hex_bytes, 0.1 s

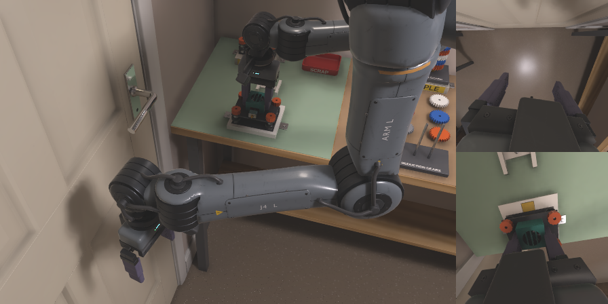R 75 786 931, 0 100 0, 95 0 -30, 48. L -146 782 475, 0 100 0, 47 0 88, 94. Base. Camera 852, 0 72 69, 100 0 0

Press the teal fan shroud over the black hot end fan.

8018037E58008008009B8800800800800800800000800800800
